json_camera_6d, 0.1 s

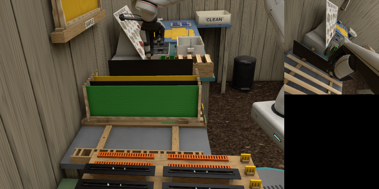R 32 -202 1267, 6 87 49, 11 -49 86, 13, tips 21 49 176, 33 84 178, 9 84 177, -14 57 94, -30 55 84. Base. Camera 537, -5 -91 -42
{"arm": {"position": [0.032, -0.202, 1.267], "rotation": [-0.992, -0.001, 0.128, 0.112, -0.491, 0.864], "gripper": 0.013, "thumb": [0.021, 0.049, 0.176], "index": [0.033, 0.084, 0.178], "middle": [0.009, 0.084, 0.177], "ring": [-0.014, 0.057, 0.094], "little": [-0.030, 0.055, 0.084]}, "base": [0.000, 0.000, 0.000]}

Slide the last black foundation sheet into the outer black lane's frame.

{"arm": {"position": [0.037, -0.207, 1.304], "rotation": [-0.992, -0.007, 0.123, 0.110, -0.496, 0.861], "gripper": 0.014, "thumb": [0.021, 0.049, 0.176], "index": [0.033, 0.083, 0.178], "middle": [0.009, 0.084, 0.177], "ring": [-0.014, 0.057, 0.093], "little": [-0.030, 0.055, 0.084]}, "base": [0.000, 0.000, 0.000]}
